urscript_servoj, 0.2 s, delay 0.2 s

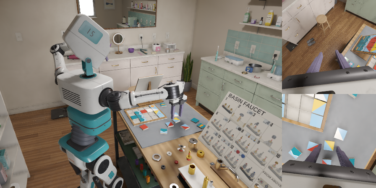R joints 108 53 -124 78 -75 74 132, 524 -400 52, 0 0 -100, 92 -39 0, 64. L joints 137 55 -102 101 95 -96 57, 503 321 370, 48 13 -87, 26 -97 0, 55. Torso joints 373. Base. Camera -624 -900 850, 72 52 -45, 59 -81 1
servoj([1.8832, 0.9243, -2.1596, 1.3559, -1.3065, 1.2855, 2.3063]) # right
rq_move(127) # right
servoj([2.3978, 0.9627, -1.7845, 1.7609, 1.6658, -1.6771, 1.0015]) # left
rq_move(145) # left
set_torso([0.373])
set_base([0.000, 0.000, 0.0000])

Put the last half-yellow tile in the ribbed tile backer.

servoj([1.8347, 0.9151, -2.1622, 1.3452, -1.3177, 1.2393, 2.3066]) # right
set_base([0.000, 0.000, 0.0001])
